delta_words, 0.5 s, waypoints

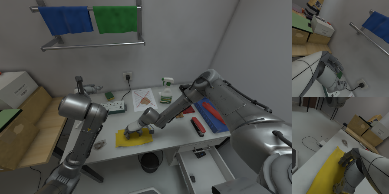R -80 707 353, -1 100 0, -99 -1 -13, 63, tips 12 11 134, 25 91 136, 6 90 135, -11 91 132. L -263 348 447, 35 37 86, 93 -22 -28, 34, tips 14 -26 135, 25 -76 136, 7 -76 135, -11 -76 132. Base. Head -11 43. Camera 1456, 0 68 73, 100 0 0

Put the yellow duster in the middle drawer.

R down 6 open 1t500500500i500499500r500499500 L left 1 up 1 away 1 tipaway 0 open 1t500500500i500499499m500500500r500500500 B500500500
